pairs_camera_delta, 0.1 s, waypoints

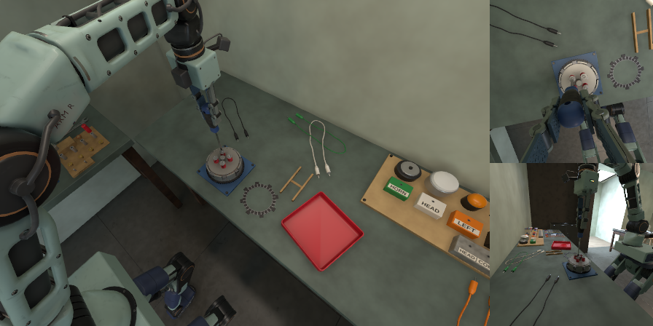R -96 -133 604, 9 52 85, 79 48 -38, 31. Base. Camera 689, -9 -53 -84

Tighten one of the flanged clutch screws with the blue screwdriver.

position x=+0 y=+1 z=-2 rotation rx=-2.6 ry=-15.6 rz=-24.9 grip=-8 | base forward=+0 left=+0 turn_left=+0.0
